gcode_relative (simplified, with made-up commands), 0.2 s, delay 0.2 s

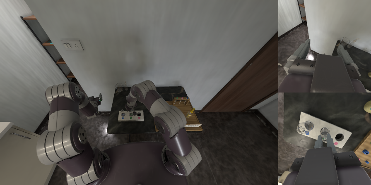R 476 27 127, 15 8 -98, 45 -89 -1, 17. L 543 320 283, 90 24 -35, 26 -97 0, 94. Base. Head -6 49. Camera 20 -6 894, 66 -7 -75, -10 -100 0

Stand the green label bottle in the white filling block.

T1 G91 G1 X-0.2 Y0.4 Z-0.2 A0.0 B0.0 C0.0 S48.0
